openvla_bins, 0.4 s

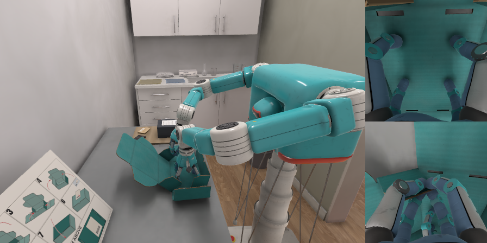R -38 153 953, -24 90 36, 75 41 -52, 1, tips 0 -7 123, 8 0 122, 0 7 124, -7 0 123. L 18 243 846, 2 92 40, -64 32 -70, 85, tips 0 49 123, 49 0 123, 0 -49 123, -51 0 123. Base. Camera 1374, -1 -92 -40

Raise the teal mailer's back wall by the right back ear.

137 138 125 124 167 127 0 128 128 128 128 128 128 128 128 128 128 128 128 128 128 128 128 128 128 173 128 128 128 128 128 128 128 127 128 129 128 128 128 128 128
